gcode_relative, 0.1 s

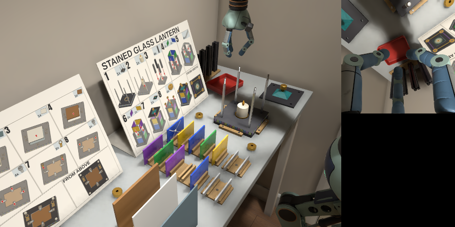R 416 -180 970, -1 0 -100, 98 20 0, 34, tips 0 -25 146, 21 13 146, -21 12 146. Base. Camera 158 774 1396, 39 -71 -58, -89 -46 -3

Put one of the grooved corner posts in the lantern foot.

G91 G1 X13.1 Y-19.5 Z-2.4 A-0.2 B0.0 C7.7 S36.7
